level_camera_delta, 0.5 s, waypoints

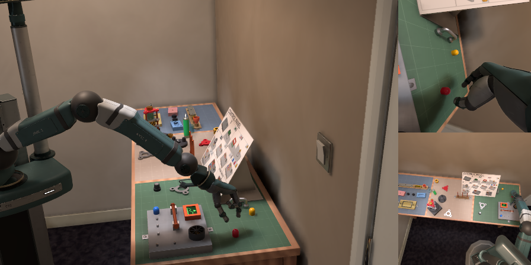R 77 792 1251, 26 87 -43, 85 0 52, 18, tips 15 24 124, 16 70 125, 6 44 74. Base. Camera 867, -1 36 93, 100 4 0

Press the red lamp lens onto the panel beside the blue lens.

R509554497500500500501t500500500i500500500m500500500 B500500500
